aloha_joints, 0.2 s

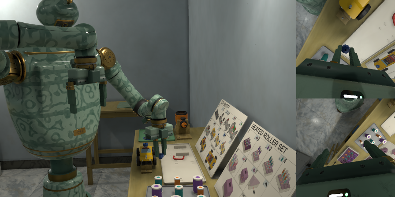R joints 118 38 -101 116 -104 104 -137, 387 -139 386, -1 0 -100, 0 100 0, 110. L joints 20 33 -30 114 88 -136 68, 377 238 110, 2 0 -100, 37 93 1, 24. Torso joints 406. Base. Camera 1130 -748 569, -62 76 -17, 78 63 -4
[0.343, 0.580, -0.519, 1.989, 1.539, -2.370, 1.190, 0.22, 2.054, 0.662, -1.758, 2.025, -1.812, 1.808, -2.387, 1.00, 0.406, 0.000, 0.000, 0.000]

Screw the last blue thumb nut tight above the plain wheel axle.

[0.208, 0.666, -0.478, 2.137, 1.544, -2.349, 1.648, 0.17, 2.053, 0.661, -1.758, 2.026, -1.814, 1.808, -2.385, 1.00, 0.407, 0.000, 0.000, 0.000]
